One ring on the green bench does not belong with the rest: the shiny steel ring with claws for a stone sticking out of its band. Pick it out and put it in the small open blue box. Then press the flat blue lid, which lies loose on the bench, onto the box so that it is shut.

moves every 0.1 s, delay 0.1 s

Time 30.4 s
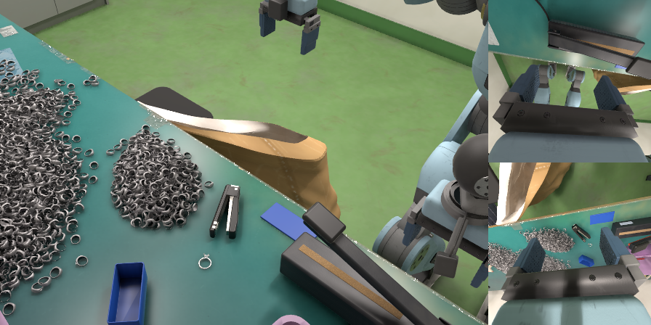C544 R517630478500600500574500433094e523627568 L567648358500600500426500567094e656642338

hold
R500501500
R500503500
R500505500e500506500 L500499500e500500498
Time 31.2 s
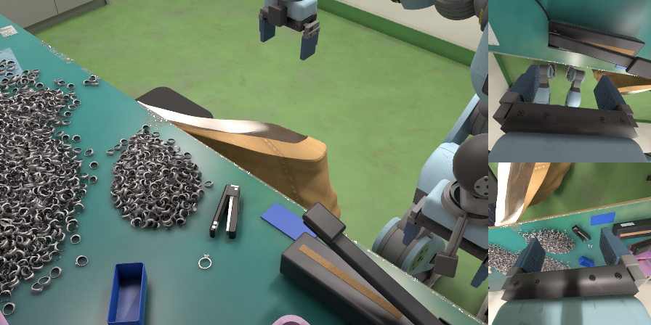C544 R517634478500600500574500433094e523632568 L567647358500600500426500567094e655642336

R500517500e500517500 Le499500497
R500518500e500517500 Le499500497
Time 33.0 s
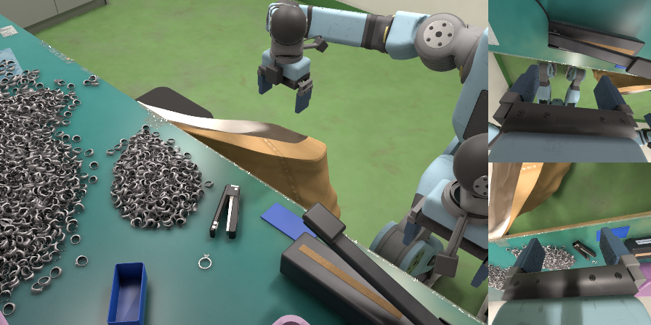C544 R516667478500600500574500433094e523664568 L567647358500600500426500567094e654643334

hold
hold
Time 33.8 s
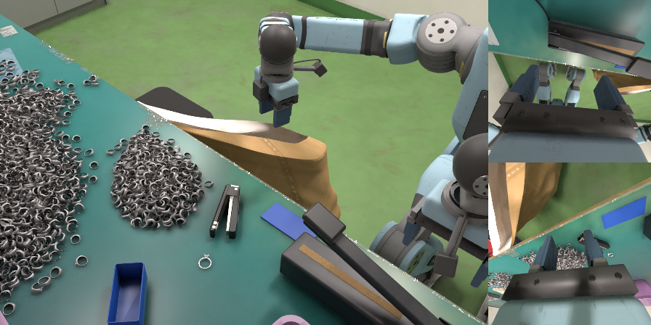C544 R509673464500600500540500408046e517668555 L567648358500600500426500567094e654643334

R480514463500532501500e488493473
R481515462499532501500e489491472
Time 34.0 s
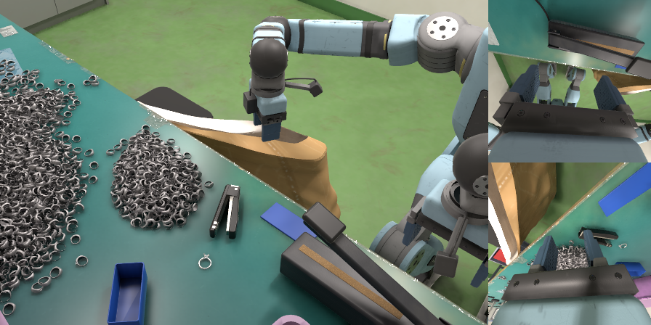C544 R504676456500600501517501401046e514666548 L567648358500600500426500567094e654644334

R481515461499531500500e490491472
R481515462499531500500e491497469
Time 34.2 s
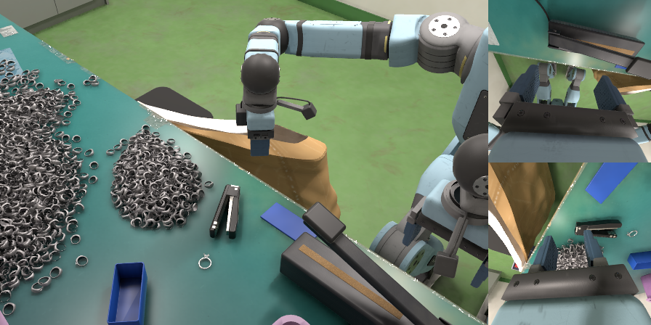C544 R500679447501600501493501400046e512664541 L567647358500600500426500567094e654643334

R480515462500532501500e492502465
R480515461500532501500e493498465
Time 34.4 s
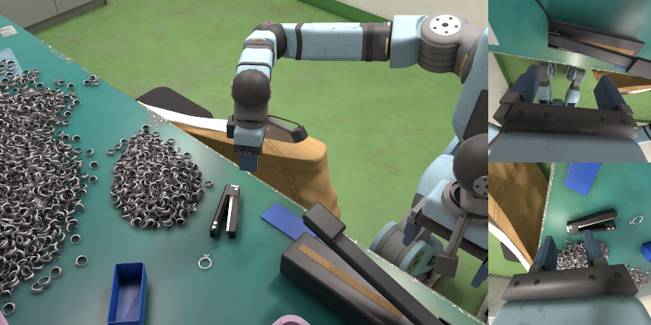C544 R496682439500600501469501405046e510665533 L567648358500600500426500567094e654644334

R480514461499531501500e494497463
R480513462499531501500
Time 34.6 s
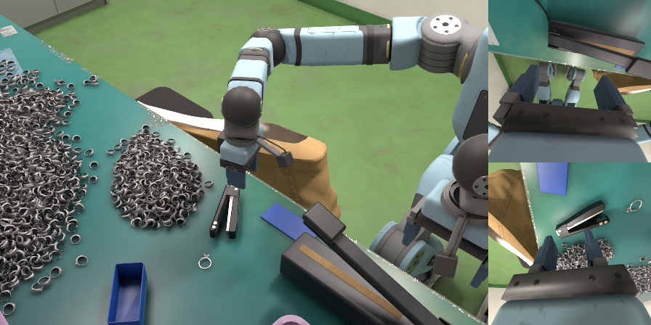C544 R490686428500600501442501418046e508664525 L567648358500600500426500567094e654644334

R479514463499532500500
R479514463499532500500
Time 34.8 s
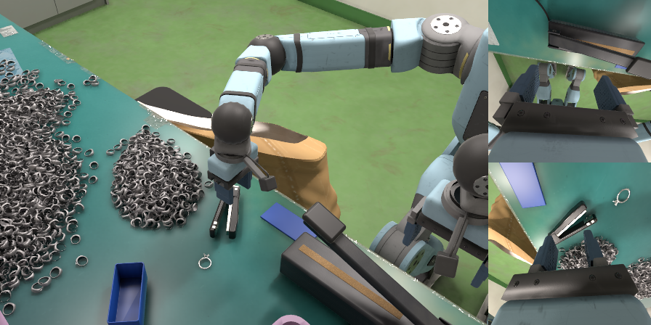C544 R487688422500600500428501431046e508665517 L567648358500600500426500567094e654644334

R480514463500531501500
R481514463500531501500
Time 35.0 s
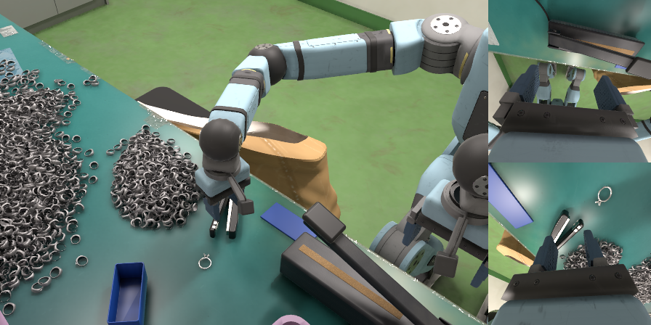C544 R481692412500600501411501455046e508666508 L567647358500600500426500567094e654644334

R483513465499529500500
R485512470499525500500
